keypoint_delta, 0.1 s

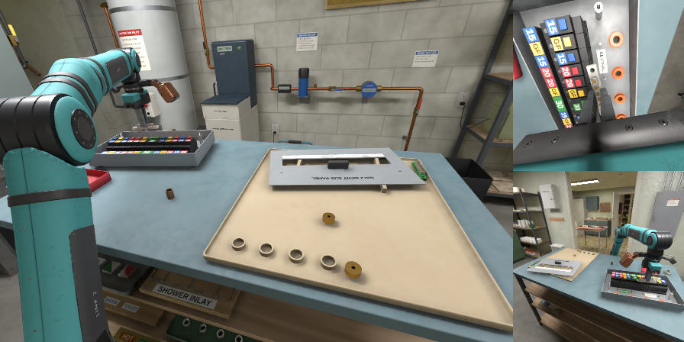R -463 261 903, 1 100 0, 4 0 100, 9. Base. Camera 1268, -3 49 87, 100 6 0

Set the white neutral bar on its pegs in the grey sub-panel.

R469515519496500509498500491 B500500500
